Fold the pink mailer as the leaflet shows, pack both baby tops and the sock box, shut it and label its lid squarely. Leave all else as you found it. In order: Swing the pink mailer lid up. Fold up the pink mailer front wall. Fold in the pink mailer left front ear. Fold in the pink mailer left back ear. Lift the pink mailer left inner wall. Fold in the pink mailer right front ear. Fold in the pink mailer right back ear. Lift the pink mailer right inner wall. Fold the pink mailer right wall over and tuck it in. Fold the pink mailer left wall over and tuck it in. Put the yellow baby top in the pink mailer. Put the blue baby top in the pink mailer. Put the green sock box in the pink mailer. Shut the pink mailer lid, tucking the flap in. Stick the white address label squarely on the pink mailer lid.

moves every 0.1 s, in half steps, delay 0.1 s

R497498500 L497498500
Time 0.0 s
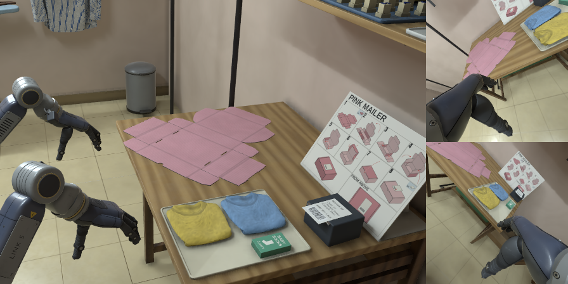C529 R450668428500600500581500559096t515488623i521606624m504606625r487607622l472604602e408670359 L409675532500600500419500441096t515512623i521394624m504394625r487393622l472396602e339680494

B502501501
B508505503
R499500501 B516511505
B524517508
B531522510
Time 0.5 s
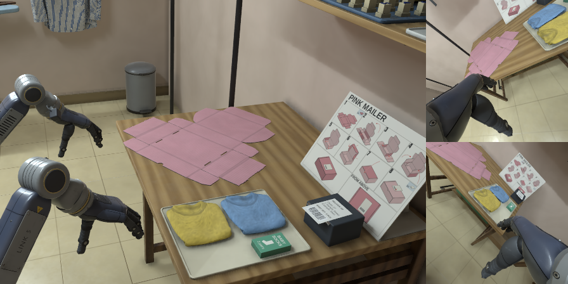C529 R451668434500600500580500560096t515488623i521606624m504606625r487607622l472604602e410669363 L409674538500600500420500440096t515512623i521394624m504394625r487393622l472396602e340679498

B537526512
B542529514
L499500499 B547533516
B551536517
B553538518
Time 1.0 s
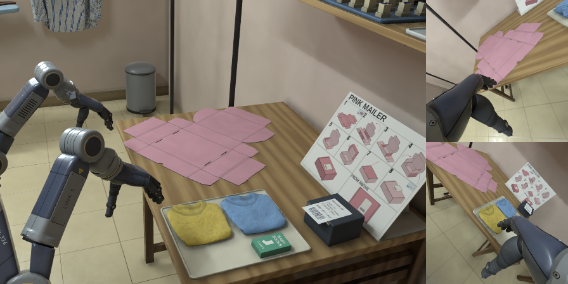C529 R458669464500600500577500563096t515488623i521606624m504606625r487607622l472604602e421669392 L411675565500600500423500437096t515512623i521394624m504394625r487393622l472396602e344679524

B555539519
B555539519
B555538519
B553537518
B550535517
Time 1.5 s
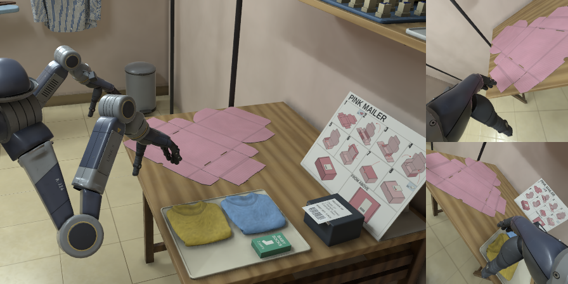C529 R467669513500600500572500569096t515488623i521606624m504606625r487607622l472604602e434670434 L412675610500600500428500431096t515512623i521394624m504394625r487393622l472396602e348679560

B546533516
B542529514
B536525512
B529520510
B522516508
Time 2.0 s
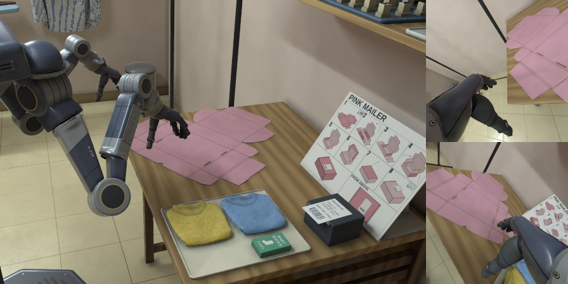C529 R471669548500600500568500573096t515488623i521606624m504606625r487607622l472604602e443670469 L411675642500600500432500427096t515512623i521394624m504394625r487393622l472396602e350680589

B515510505
B507505502
hold
hold
hold
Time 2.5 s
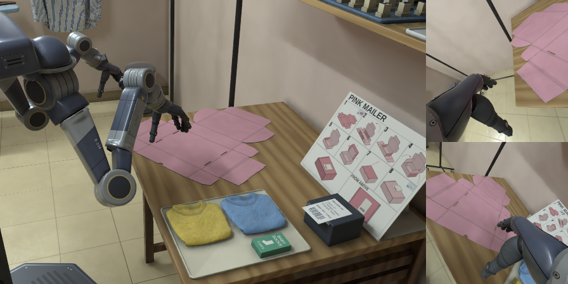C529 R471668555500600500567500574096t515488623i521606624m504606625r487607622l472604602e445670479 L410675649500600500433500426096t515512623i521394624m504394625r487393622l472396602e350680598

hold
hold
hold
hold
hold
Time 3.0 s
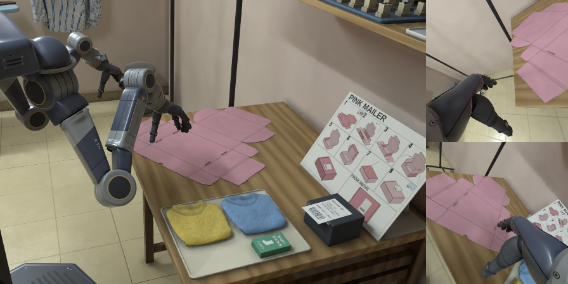C529 R471669555500600500567500574096t515488623i521606624m504606625r487607622l472604602e445670479 L410675649500600500433500426096t515512623i521394624m504394625r487393622l472396602e350679598

L501498499
L514492497500504497500
L534480491500508494500e510490518
L552468484501510490500e512484531
L565460476500514489500e518478539
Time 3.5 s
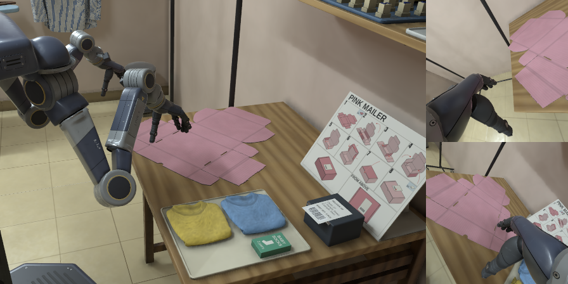C529 R471668555500600500567500574096t515488623i521606624m504606625r487607622l472604602e445669479 L414673648502600500430501428096t515512623i521394624m504394625r487393622l472396602e351678600

L574454469498518487500e521470548
L579450465500520489500e521462556
L576452462500520492500e519454561
L572458461497518494500e517446563
L560468464499516499500e512438568
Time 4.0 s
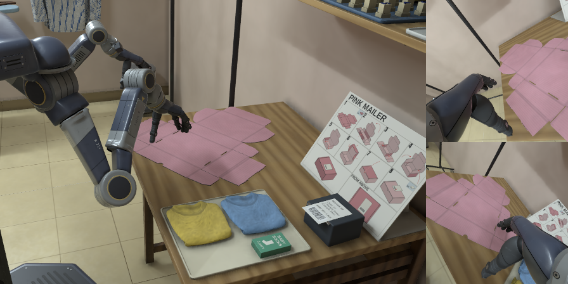C529 R471668555500600500567500574096t515488623i521606624m504606625r487607622l472604602e445670479 L437660639511599499419508442096t515512623i521394624m504394625r487393622l472396602e356669613

L548478471499512504500e507434568
L532490481497506509500e502430564
L520500494496500510500e497428558
L509510506497496511500e491430552
L500512517499492513500e489434545
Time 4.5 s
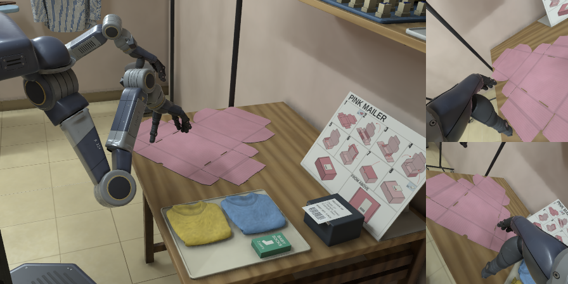C529 R471669555500600500567500574096t515488623i521606624m504606625r487607622l472604602e445670479 L448657634504600496415501447096t515512623i521394624m504394625r487393622l472396602e358650631

L492512526499488513500e491440536
L489510528499488510500e489448528
L488508524499490507500e489462520
L489506517500492506500e493472513
L494502509500496503500e497484506
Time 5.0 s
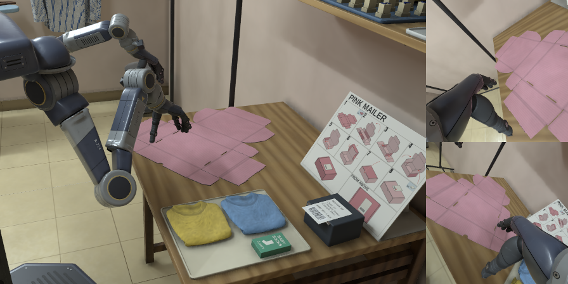C529 R471668555500600500567500574096t515488623i521606624m504606625r487607622l472604602e445670479 L446660640494600495421492439096t515512623i521394624m504394625r487393622l472396602e355635640

L496500504
hold
hold
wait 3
L496496499
hold
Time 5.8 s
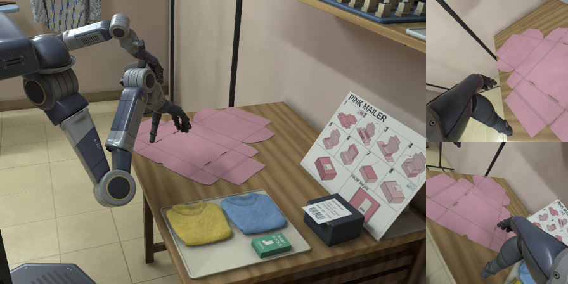C529 R471669555500600500567500574096t515488623i521606624m504606625r487607622l472604602e445669479 L445660641493600495422491438096t515512623i521394624m504394625r487393622l472396602e354633641

hold
hold
R543494508499494501500
R588488516499488501500
R605486518499486501500
R604486517497486500500 L499500499
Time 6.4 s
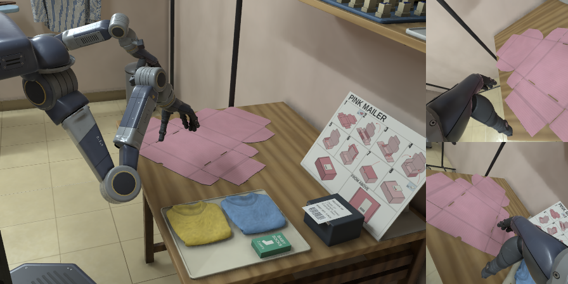C529 R480667557499600499564502577096t515488623i521606624m504606625r487607622l472604602e450666480 L445660641493600495422492438096t515512623i521394624m504394625r487393622l472396602e354633641

R604484517497486500500
R602484518497486500500e554446519
R602484518499486501500e551442525
R604484517499486501500
R604484517497486500500
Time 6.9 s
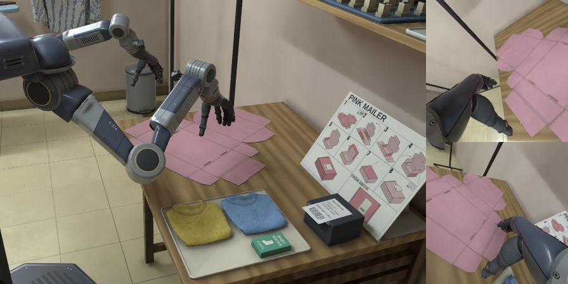C529 R509664562497600495553506585096t515488623i521606624m504606625r487607622l472604602e465651485 L445660641493600495422491438096t515512623i521394624m504394625r487393622l472396602e354633641

R601486517499486499500
R598486517499486499500
R594486515497488500500
R560488510499492499500
R518494504
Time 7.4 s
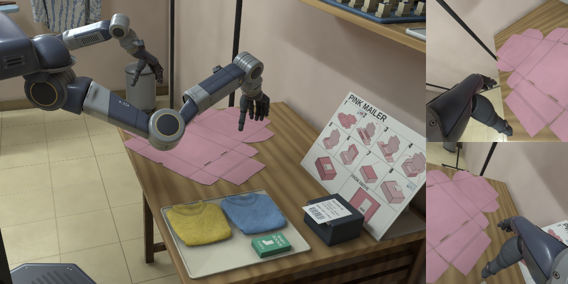C529 R537661567495600492541509591096t515488623i521606624m504606625r487607622l472604602e476634500 L445660641493600495422491438096t515512623i521394624m504394625r487393622l472396602e354633641

hold
R497498497
hold
hold
R497506500e501502501 L497506500e503506500
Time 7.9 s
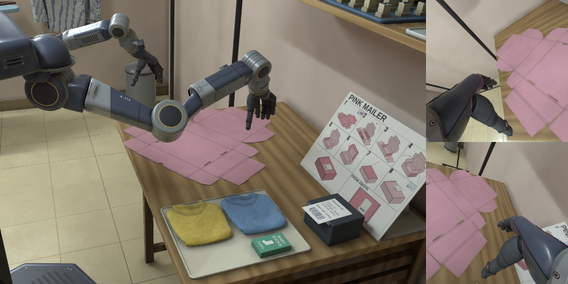C529 R540660568497600492540509591096t515488623i521606624m504606625r487607622l472604602e476632502 L445660641493600495422491438096t515512623i521394624m504394625r487393622l472396602e354633641

R497520500e501516501 L497520500e503520500
R496534499e500532503 L497536500e503536500
R497544500e499542504 L497546500e501544499
R497546500e499544504 L497548500e501544499
R497542500e500540506 L497542500e501542499
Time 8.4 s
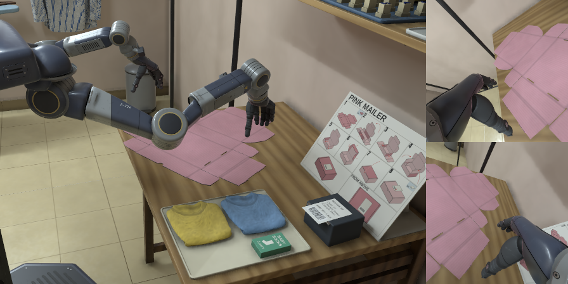C529 R540668568497600492540509591096t515488623i521606624m504606625r487607622l472604602e476638502 L445668641493600495422491438096t515512623i521394624m504394625r487393622l472396602e354640641

R497534500e501536504 L497534500e503538500
R497536500e501538504 L496538499e503540500
R496534499e501538504 L497538500e503540500
R497524500e503530506 L497526500e506532500
R497508500
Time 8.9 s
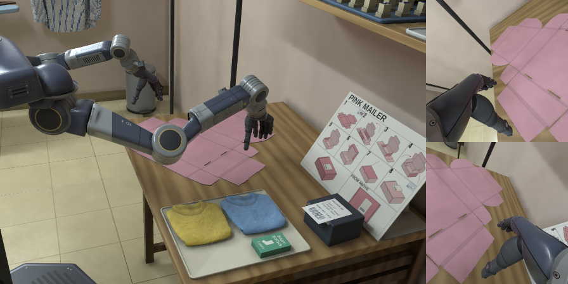C529 R540679568496600492540509591096t515488623i521606624m504606625r487607622l472604602e476650502 L445679641493600495422491438096t515512623i521394624m504394625r487393622l472396602e354651641

hold
hold
hold
hold
R503532514 L504534515
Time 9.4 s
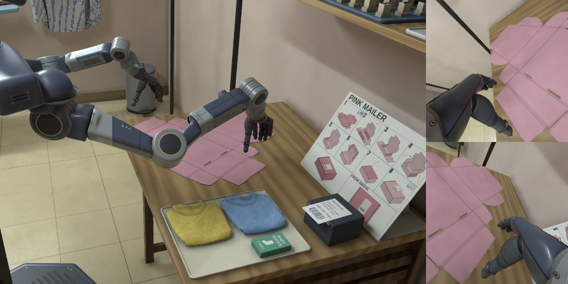C529 R540680568497600492540509591096t515488623i521606624m504606625r487607622l472604602e476652502 L445680641493600495422492438096t515512623i521394624m504394625r487393622l472396602e354653641

R509564528 L512566531
R512578534 L515580537
R510572530500502500500 L513574532
R504554515 L506556517
R499534504 L499536501e497510497
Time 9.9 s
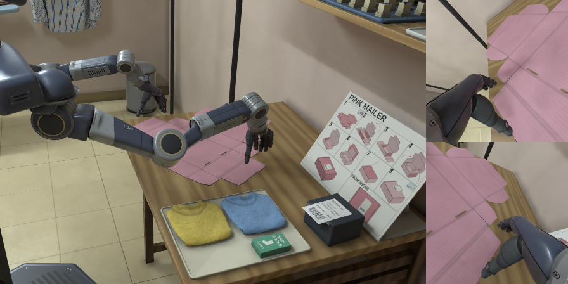C529 R543696574496600492540509591096t515488623i521606624m504606625r487607622l472604602e475655509 L448696648493600494422491438096t515512623i521394624m504394625r487393622l472396602e354660639

R494526497 L496526496
R494524497 L496524499500500500500
R497514497 L497516500
hold
hold
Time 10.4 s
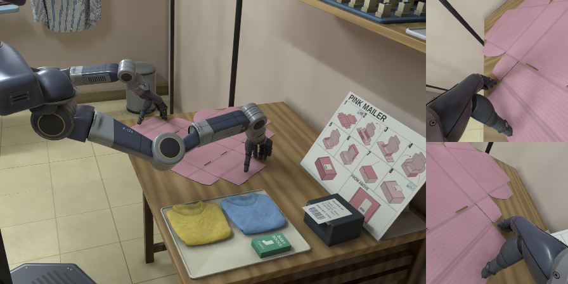C529 R543703575496600492540508591096t515488623i521606624m504606625r487607622l472604602e474659510 L449703648494600495422492438096t515512623i521394624m504394625r487393622l472396602e353663638

hold
R483502483499502501500 L487504490499502501500
R467500468499504501500 L478504482499506501500m500499501
R455500457499508501500e482536435 L479502485497510503500m500501501
R448500453499512501500e476538435 L481502490497512503500m500503501
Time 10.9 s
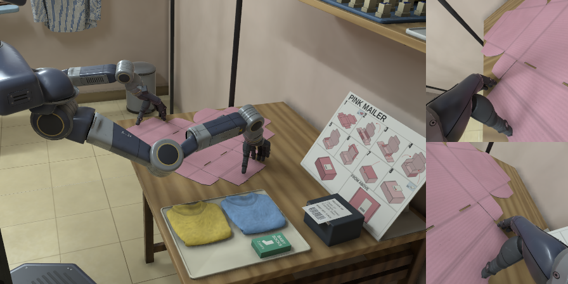C529 R540703572497600493542508591096t515488623i521607624m504608625r487607622l472604602e472663504 L447703647494600496420493440096t515512623i521394624m504390625r487393622l472396602e350664639

R446500453499514501500m500497501e471540441 L483502492497512503500m500505501
R444500454499514501500 L483502495499514501500m501506501
R444500457499514501500 L483502497499514501500
R444500457499514501500 L484502496499514501500m501505501
R443500458497514503500m501497501 L484504496499514501500m500504501
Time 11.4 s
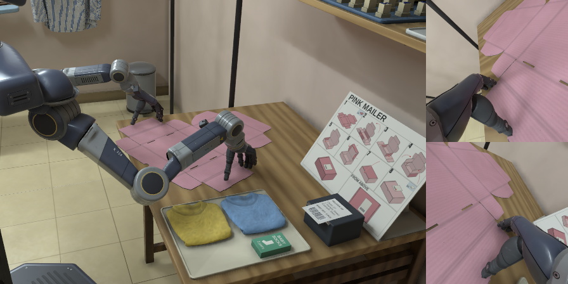C529 R526703559496600493553507585096t515488623i521606624m504607625r487607622l472604602e464674488 L443703645493600496414492450096t515512623i521393624m504393625r487393622l472396602e346665639

R441500460497514503500 L483504495497514503500
R440500464499512501500 L482502496497514503500i500501501
R439500466499512501500m500497500e457528472 L483504497499514501500m500504501
R439500466499514501500e457526475 L483504497499514501500
R439502466499514504500e456528482 L483504497499514504500
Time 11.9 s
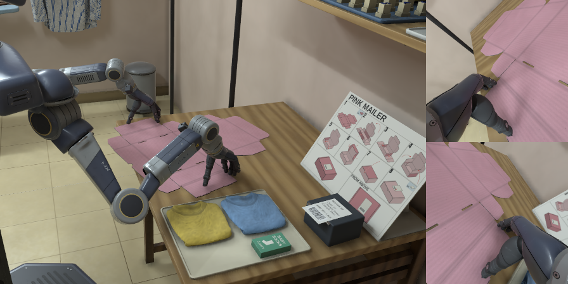C529 R511703549496600494563508577096t515488623i521606624m504606626r487607622l472604602e452684478 L440703645493600497408493461096t515512623i521395624m504393625r487393622l472396602e342667640

R439502468499514504500e455528487 L483504497499514504500
R439502471499512501500 L484504499499514501500
R436502474499512501500 L483504500499514501500
R435500476497514503500m500498501 L483504500497514503500
R435500476497514503500 L483504500499514504500i500499500
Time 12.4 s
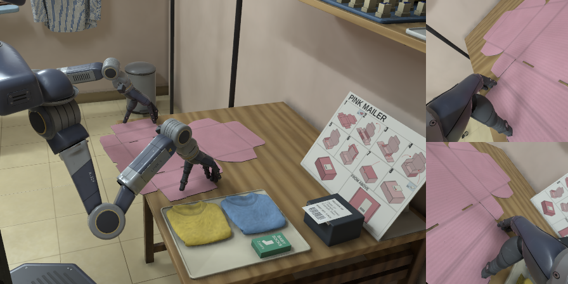C529 R494703540495600495573507568096t515488623i521606624m504606625r487607622l472604602e437693475 L436703645493600498404493474096t515512623i521395625m504394625r487393622l472396602e338667640

R439502477499512501500 L484504499499514504500
R450502482499508501500e458518506 L486504497500510503500i500499500m501504501
R462502488499506504500e472512503 L487504499499508501500i500499500
R466502489499506504500m501499500e473510507 L489504500497508503500
R469498492499506501500e478510509 L492500500499506504500
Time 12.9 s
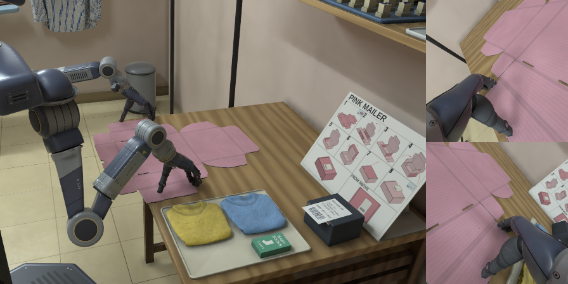C529 R480703535494600495580508560096t515488623i521606624m504606625r487607622l472604602e423699477 L433703645493600499402493484096t515512623i521394624m504394625r487393622l472396602e335668641

R487486496 L499486499500504503500
R507470498500496500500 L503470491500506503500e513478510
R513462493501482499500m500501500 L484460462499512504500m500499499e497478511
R512460484506470497500 L458460429500520506500m499497499e482490507
R510460479507466496500 L443462415500524506500i500501500e476496505
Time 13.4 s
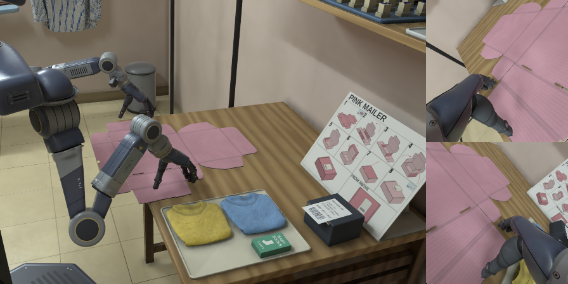C529 R478698534494600495578508562096t515488623i521606624m505605625r487607622l472604602e427697475 L432698642490600499401490491096t515512623i521394624m505397626r487393622l472396602e335664642

R511464480507466493500 L441464412500524506500m500498500e480496503
R522472488507464493500 L439470413500524506500m500499500e482498502
R538480495508464494500 L438480415499524504500e482504499
R561490506510466496500 L434496416499524504500e473512496
R578500514510468496500 L428508419499522504500e469518492
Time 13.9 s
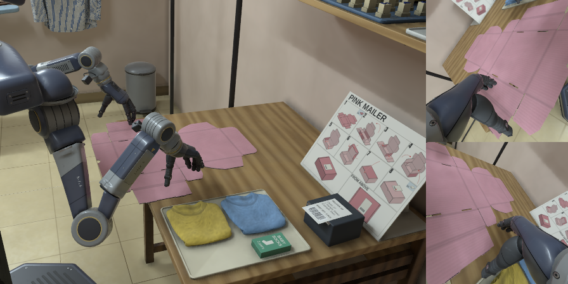C529 R484689530500600501553499585096t515488623i521606624m504606625r487607622l472604602e433691468 L416690618487599503402486514096t515512623i521395624m504394625r487393622l472396602e329664643

R584506520510468496500 L425514419499522504500e469522489
R585506521510468496500 L425514419500522503500e470520488
R587504520510468496500 L425512419500524503500
R581504517510470496500 L431512425500522503500
R550504512507482496500 L457508455500512503500
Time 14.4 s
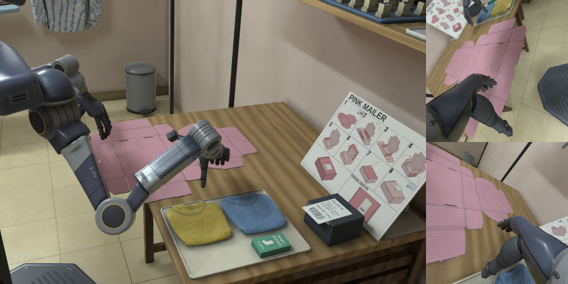C529 R508690536501599511523489597096t515488623i521606624m504606625r487607622l472604602e449681469 L397693596485599506408484534096t515512623i521395624m504394625r487393622l472396602e320670640

L484502485499504501500
hold
hold
hold
hold
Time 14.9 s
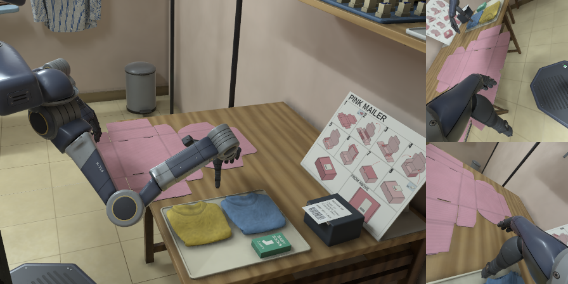C529 R514691538502599514515486598096t515488623i521606624m504606625r487607622l472604602e453679472 L391694590484599507410483540096t515512623i521395624m504394625r487393622l472396602e319672638

L499500501
R496498499 L499500501
hold
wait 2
Lt505497501i500497499m500499500
Lt533476502i502488495m500491499r500497499
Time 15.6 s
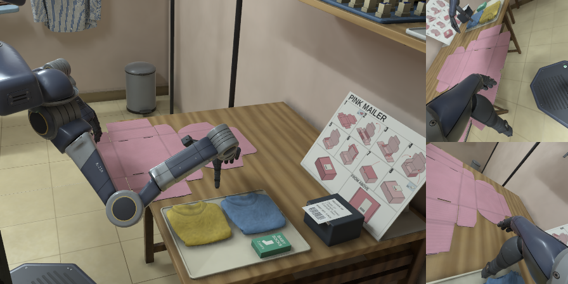C529 R514691537502599514516486598096t515488623i521606624m504606625r487607622l472604602e453679472 L391694590484599507410483540096t515512623i521395624m504394625r487393622l472396602e319672638

R497498500 Lt556446489i503478489m500478494r499488496l498496497
Lt552421469i505469477m500465485r497476488l494493495
Lt515414454m501469484r496473484l491487489
Lt486437463i503485486m501480487l491485486
Lt479466480i501494493m500489490r498490492l494489489
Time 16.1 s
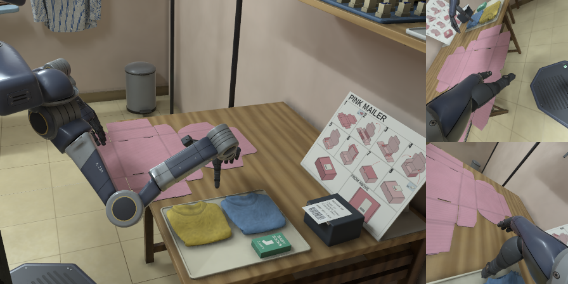C529 R514691538502599514516486598096t515488623i521606624m504606625r487607622l472604602e453679472 L391694590484599507410483540045t576419588i526363604m504355610r484366608l465388597e319672638

Lt486487493i501496496r499492492
Lt492495498i500497496r499494493l498496496
Rt505503501i500502499 Lt496498499i500498497l498495494
Rt534524502i501509496m500508499r500503499 Lm500499499
Rt556554489i503525486m500522494r499512496l498504497
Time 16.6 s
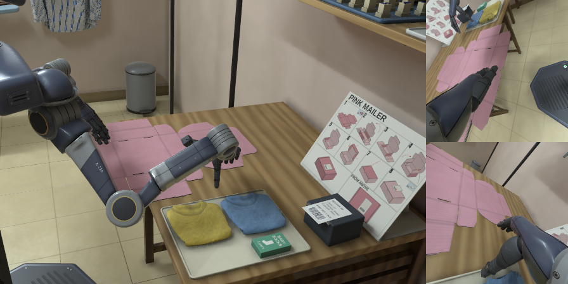C529 R514691538502599514516486598096t519490624i521606624m504607625r487607622l472604602e453679472 L391694590484599507410483540029t556396575i527357597m504347602r482356598l461379588e319672638

Rt551579469i505535476m500532488r497524488l494507495
Rt514586454i505528477m500530485r496527484l491513489
Rt486563462i503514486m500521487r497519487l491515486
Rt479534479m500513489r498510492l494511489
Rt488512492m500507492r499508492
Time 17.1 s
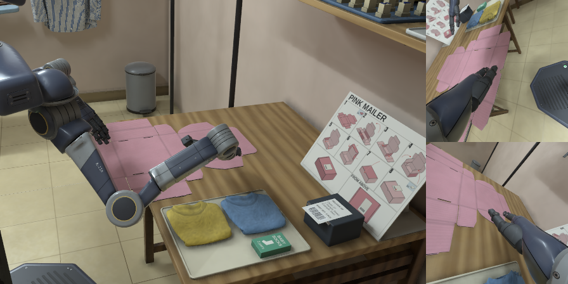C529 R514691538502599514516486598034t566596579i526640601m504648608r483638605l463616593e453679472 L391694590484599507410483540030t556396574i527357596m504346602r482355597l460379588e319672638

Rt493505498i500503496l498504496
R509514503503492500500t496502500l498505494 L500506500l501500500
R527540507510480498500 L503518497
R540558511516472498500t499501500 L504526496500498500500
R544564512517468500500t501500499 L503526494l499500500
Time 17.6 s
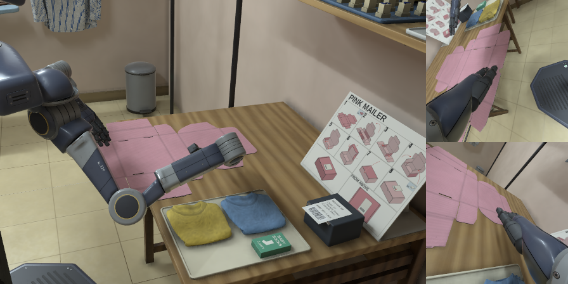C529 R518697539501598519506481598028t556603575i526640601m504653602r483645598l460621588e454679474 L392697590484598507410483539030t556396574i527357596m504346602r482355597l461380589e318672638

R537556511513474498500t499500499 L503526497500498500500l499497496
R524544510507484498500t499501500 L503528500
R510532507504492499500 L501528499
R500524506 L500530500
R499522504 L500530500
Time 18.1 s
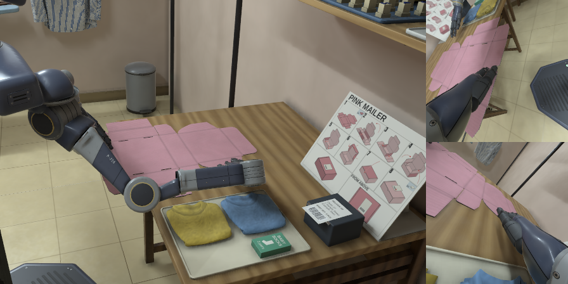C529 R526710542496596527489472595028t555604574i526640601m504653602r483645598l460621588e461675482 L393705590484598507409482538030t556396574i527357596m504346602r482355597l461379588e317676635

R497522506 L501530501e489504495
R493516524500500500500 L501524501m500501501
R487506557e502506516 L500512500
R479500580
R474498587
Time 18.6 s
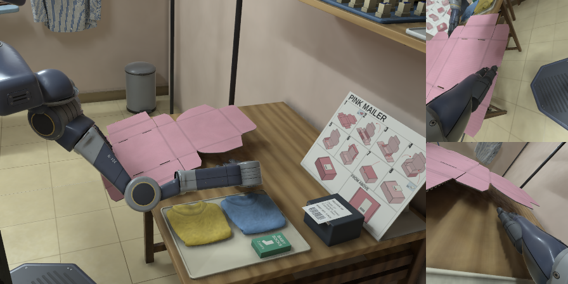C529 R524714551496596527489472595028t555604574i526640601m504653602r483645598l460621588e461677485 L394710590484599507409483538030t556396574i527357596m504346602r482355597l461379588e314678633

R474498587
R476496585 Lm500501501
R481498565 L496490499
R489498531 L493470499
L500452494500500497500
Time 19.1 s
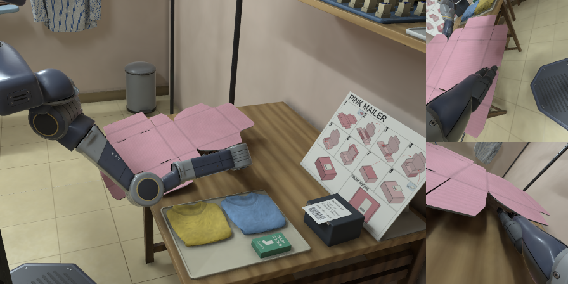C529 R518714572496596527489473596028t555604574i526640601m504653602r483645598l460621588e461680493 L394709590484598506409483538030t556396574i527357596m505347602r482355597l461379588e314678633

L517444488499498496500
Rm500499501 L545458482497494489500m500499500
Rm500499502 L575488472494490480500
Rm500500501 L590510467491488478500
Rl501500500 L596514465491488475500m500499499e546528475
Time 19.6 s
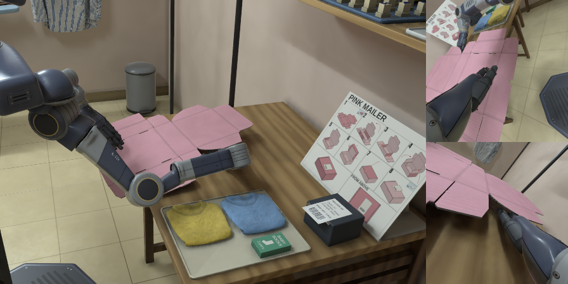C529 R518714572496596527489472595028t555604574i526640601m504653603r483645598l460621587e461680494 L406700585495600502406494534030t556396574i527357596m505346602r482355597l461379588e325677635

L596516465493488473500m500499498e543528472
Rm500501499 L596516465493488473500e542530468
Rm500500499l499500500 L583520469493490476500e531530466
Rl499503496 L560528478494492480500m500499498e514528469
L535538487497494486500m500499498
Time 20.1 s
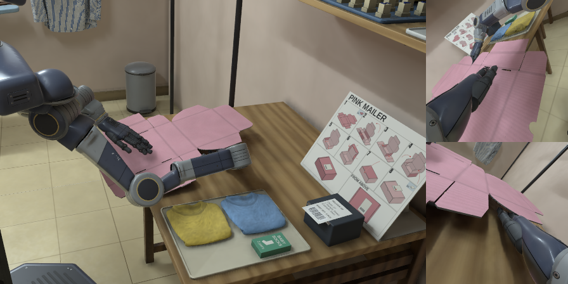C529 R518714572496596527489472595028t555604574i526640601m504653602r483645598l461620589e461680494 L432705576516599496404516524029t556396574i527357596m505348604r482355597l461379588e338684627

L513544493m500498497
Rm500501500 L500548500
Rm500500501 L497550500m500498497
Rm500500501 L497542500m500499498
Ri501504495 Lm500504504r500501501
